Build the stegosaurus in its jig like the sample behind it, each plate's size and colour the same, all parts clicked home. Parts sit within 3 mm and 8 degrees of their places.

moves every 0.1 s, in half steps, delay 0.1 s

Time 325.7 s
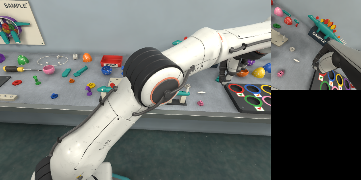C540 R599603391499600496507504600000t521556676i524574678m509562596r486559586l469557578e508545317

hold
Rt501501500i500501501
Rt500487503i498519504m500500502r500500501
Rt499459505i497544504m500500504r500499503l501499502
Rt501447502i498561498m500500507r500498504
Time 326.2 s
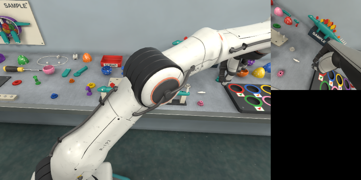C540 R599603391499600496507504600018t520540680i522596682m509562599r486558587l470557578e508545317

Rt502450497i500553494m500498505r500499506l500499502
Rt501468495m500500503r500499504l500500502
Rt499480496i500512497m500500502r500500503l500500502
Rr500500502l501500502
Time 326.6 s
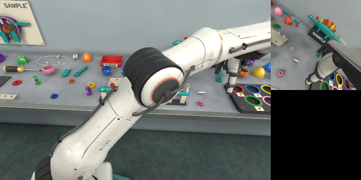C540 R599603391499600496507504600096t521488676i522648676m509562604r486557593l469556581e508545317

Rt500496499l500500502
Rt500509502i500495502l501499503
Rt500516502i500489502
Rt500515501i500484502
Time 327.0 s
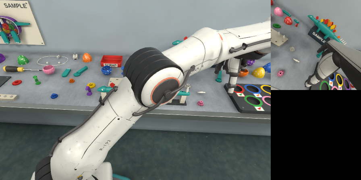C540 R599603391499600496507504600087t521493677i522643678m509561605r486557594l470555584e508545317

Rt500510499i500487500
Rt500510500i500489500
Rt500513500i500489500
Rt500514500i500488500
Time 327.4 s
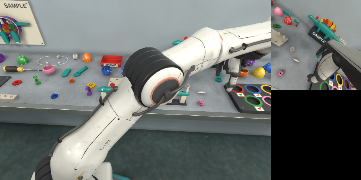C540 R599603391499600496507504600064t521509677i522625678m509561605r486557594l470555585e508545317

Rt500511500i500488500
Rt501508497i500488493
Rt500508491i500488486
Rt501510483i502488480
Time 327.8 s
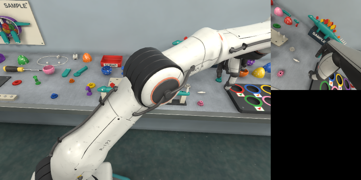C540 R599603391499600496507504600040t522523673i522607670m509561605r486557594l470555585e508545317

Rt500506487i502490486
Rt501503492i502490494
Rt501506493i501491499
Rt502512495i501493500
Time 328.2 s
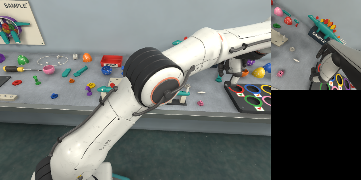C540 R599603391499600496507504600025t523531658i524594657m509561605r486557594l470555585e508545317

Ri500494500
Rt501507499i501495500
Rt500504499
Rt500501500
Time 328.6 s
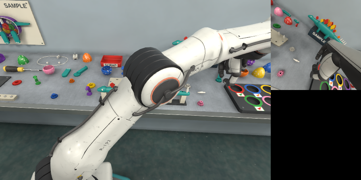C540 R599603391499600496507504600011t524542655i525587657m509561605r486557594l470555585e508545317

Rt500502500
Rt500503500
Rt500501499i500498499
Rt500503498i500496498m500500498r500501498l500501498
Rt500501500i500499500m500500501r500501500l500501500
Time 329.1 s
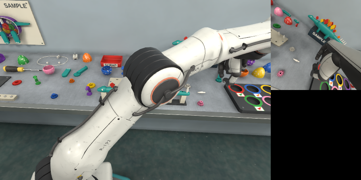C540 R599603391499600496507504600008t524545654i526586656m509561605r486557594l470555584e508545317

Rt500502501i499502501l500500501
Rr500500501
hold
R496498498500510500500
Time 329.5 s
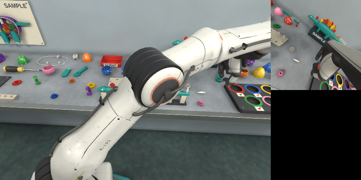C540 R599603391499600496507504600006t524547655i525587657m509561606r486557594l470555585e508545317

R493498498501526502500
R489496499502542503500
R488498497502552503500
R488498497502558503500
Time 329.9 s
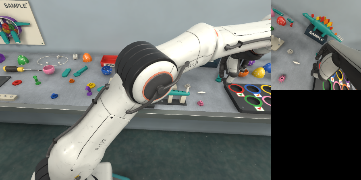C540 R597603391496600497530504595006t524547655i525587657m509561606r486557594l470555585e500538314

R485496497504560502500
R485496497504560502500
R485496497503558500500
R485498497503558500500
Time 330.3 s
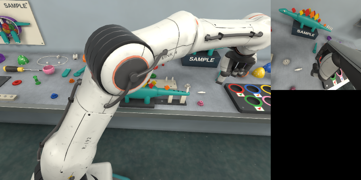C540 R594603390492600502569504573006t524547655i525587657m509561606r486557594l470555585e488530311

R485498497504558499500
R485498497504556499500
R486498498504556499500
R485498497503558500500
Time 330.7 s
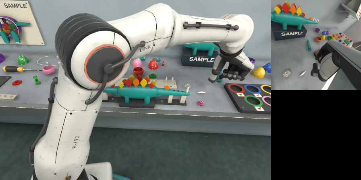C540 R591603390493599510593502538006t524547655i525587657m509561606r486557594l470555585e480527310

R483498498503558500500
R483498498503558498500
R483498498503560498500
R483498498503558498500
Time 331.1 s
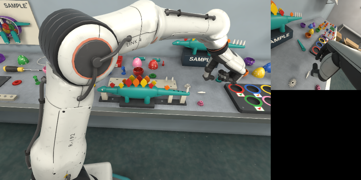C540 R588603390499599516600502494006t524547655i525587657m509561606r486557594l470555585e476526311

R483498498502558499500
R483498498502560499500
R483500498500560497500
R482500499502560496500
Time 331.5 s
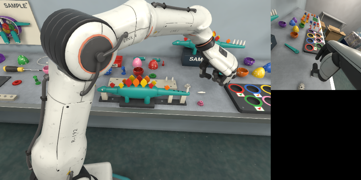C540 R585603390508598517587501451006t524547655i525587657m509561606r486557594l470555585e477528317

R481500502502560496500
R483500501502560499500
R483502501502560499500
R483502501500560497500
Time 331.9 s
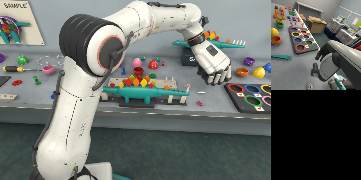C540 R582603390518597514557501418006t524547655i525587657m509561606r486557594l470555585e482533327

R481500502499560496500
R484508502500558497500
R484526502499558498500
R486546501499550498500
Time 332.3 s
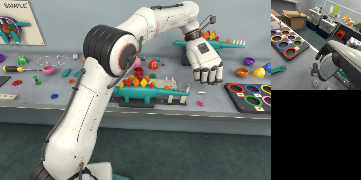C540 R579604390526596505517500401006t524547655i525587657m509561606r486557594l470555585e489544339

R491560502499528498500
R496552498500510500500
R498528497
hold
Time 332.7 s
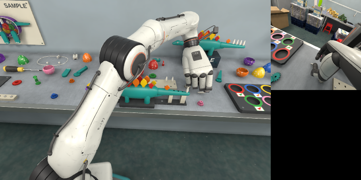C540 R578615390528596499498499400006t524547655i525587657m509561606r486557594l470555585e492549342

hold
R497496500
R497502500
R497518500503502500500
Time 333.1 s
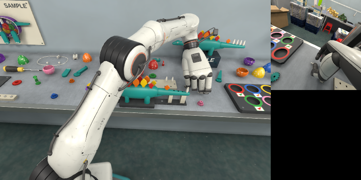C540 R578615390527596499498500400006t524547655i525587657m509561606r486557594l470555585e492549342

R496528498503504500500
R498524497
R499514498
R499504498
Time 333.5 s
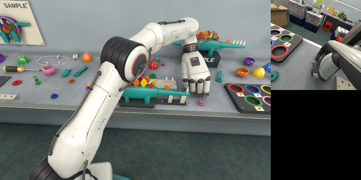C540 R578620390527596499496501400006t524547655i525587657m509561606r486557594l470555585e493549342

hold
hold
hold
R499500498
hold
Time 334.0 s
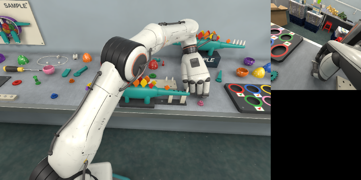C540 R578621390527596500496501400006t524547655i525587657m509561606r486557594l470555585e493549342

R499500498
R499500498
R499502498
hold
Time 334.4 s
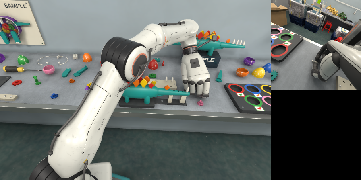C540 R578622390527596500496501400006t524547655i525587657m509561606r486557594l470555585e493549343

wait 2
Rt500505500i501495500
hold
Rt500505500i501494500
Rt500503500i500494500
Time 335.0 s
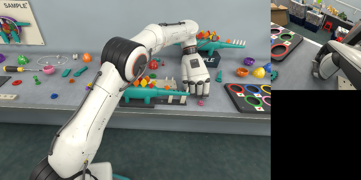C540 R578622390527596500496501400000t524551655i526583657m509561606r486557594l470555585e493549343

Rt500503500i500494500
Rt500503500i501494500
R499498498t500499500i500499499
Rt500501499i500497498m500501499r500500499l500500499
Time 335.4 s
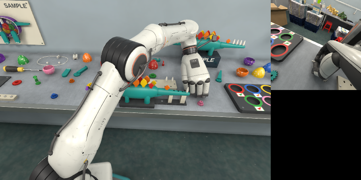C540 R578622390527596500496501400000t524554655i526578658m509561606r486557594l470555585e493549343

R499500498t501503497i501496497m500500495r500500496l501500496
R499500498
R499500498t501504498m500500495r500500496l501501496
R499500498t500503499i500498499m500500495r500500496l501501496
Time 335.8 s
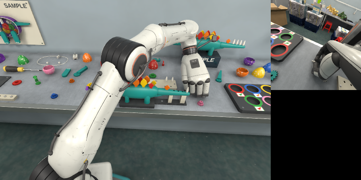C540 R578622390527596500496501400000t525553654i527577656m509561601r486557590l470556581e493549343

R499500498r499500496l500501497
Rm500501497r499501497l500501498
hold
R499502498
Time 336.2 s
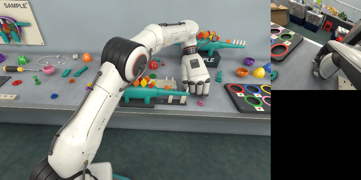C540 R578622390527596500496501400000t525553654i526577656m509563596r486558586l470557577e493549343

Rr500501499
R499500498t500504499m500500499l500500499
Ri500497499m500500498r500501498
Rm500500498r500501497l500501498
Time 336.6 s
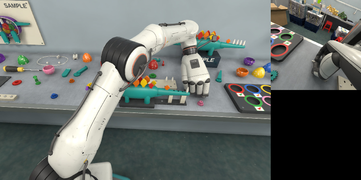C540 R578622390527596500496501400000t525553655i526577656m509563595r486559585l469558577e493549343

Rm500500498
R499496498m500500498r500501498l501501498
R499494498
R499490498
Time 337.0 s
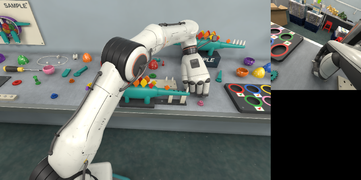C540 R578622390527596500496501400000t524553655i526577657m510563592r486560582l469559574e493549343

R499484498i500498499
R499480498t500503498m500500502r500500501l500499501
R499478498m500500503r500499502l500499502
R499478498r500499503l501499503
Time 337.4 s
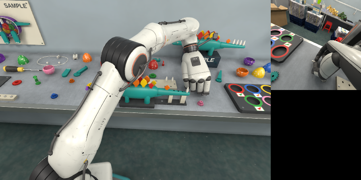C540 R578618390527596500496501400000t524554655i526577657m510563594r486559583l469558575e493549342

R499480498m499500502
R499484498
R499488498
hold
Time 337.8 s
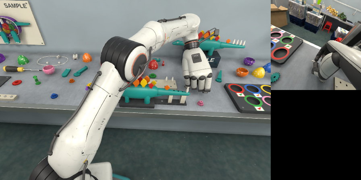C540 R578615390527596500496501400000t524554654i526577657m509563595r486559585l470557577e493549342

hold
R496470498
R496440498500496503500
R489436499500478510500
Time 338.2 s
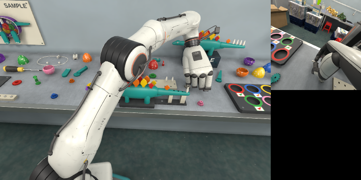C540 R578609390526596500498501400000t524554654i526577657m509562595r486559585l470557577e492548342

R482454499499462521500
R476472501495454527500
R476490501493452526500t501503499
R475498504491450525500i501497499r499500499l500500499
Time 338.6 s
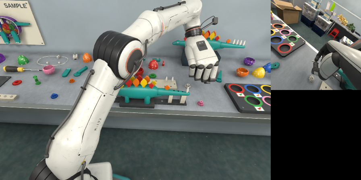C540 R572603390508600503529500404000t524554654i526577657m509562595r486559585l470557577e489543338

R475498504489450524500t501504498m500500498r499501498
R474498505487452523500i501496499r500501497l500501498
R474498505486452521500m500501497
R472498507483452521500r500501498l501501498
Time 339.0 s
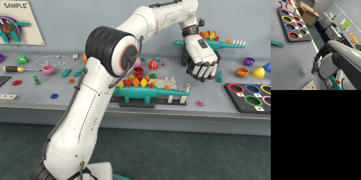C540 R566603391490599492563500422000t525554655i527577657m509563593r486559583l469558575e485540336

R472498509482452519500i500497498
R472500509478450517500
R471500508477452513500
R467500510476452511500
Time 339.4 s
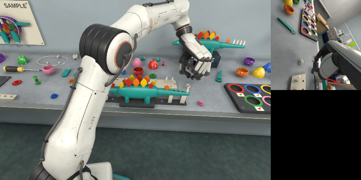C540 R560603392483594471587500451000t525554655i526577657m509564592r486560582l470559574e482539336

R466500509476452511500
R466500509476452509500
R466500509475452504500
R463500508474452503500
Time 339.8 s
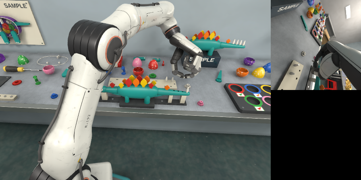C540 R553603393492585448599500486000t525554655i526577657m509564592r486560582l470559574e476536335

R462504507473452501500
R464510506475452497500
R464520506476454496500
R474534503485470497500
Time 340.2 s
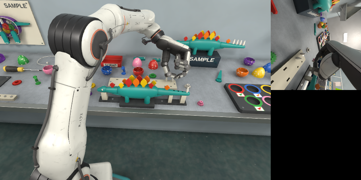C540 R547605394515573433598500522000t525554655i526577657m509564592r486560582l470559574e468532332

R487548500493486498500t500503498
R499534498t500504498
Rt500503498i500498499m500499501r500500501l500499501
Rm500499502
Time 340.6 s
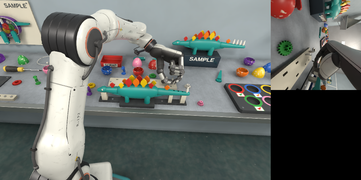C540 R545612394520570432596500528000t525553654i526577657m509563592r486560582l469559574e467532332

R499498498m500499502r500499502l501499502
R499500498500500500500m500500502r500499502l501499502
R497508500498500501500m500500502r500499502
R497516500497500502500t501503499m500500502l500500501
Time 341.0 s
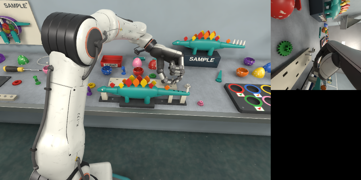C540 R545612394520570432596500528000t524553654i526577657m509562595r486559585l470557577e467532333

R498518501
R498512501
R498508501
R498506501
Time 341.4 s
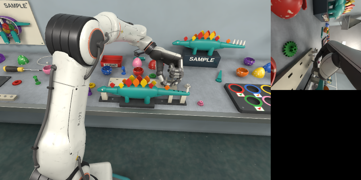C540 R545615395519569431596501528000t525554655i526577657m509562596r486559585l469557577e468533334

R498502504
R498498507
R498498507
R498500507
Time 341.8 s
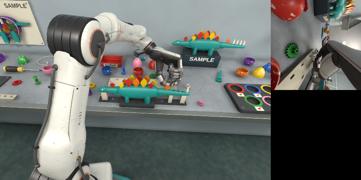C540 R545616397519569431596501528000t525553655i526577657m509562596r486559585l469557577e468534335

R498500504
hold
hold
hold
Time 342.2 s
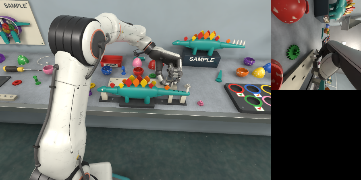C540 R544616397519569431596501528000t525553655i526578657m509562596r486559585l469557577e468534336

hold
R500500497
hold
hold
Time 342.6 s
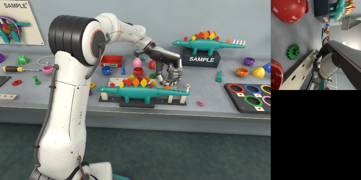C540 R545616397519570431596501528000t525553655i526578657m509562596r486559585l469557577e468534336

hold
R500500500
hold
R498500501
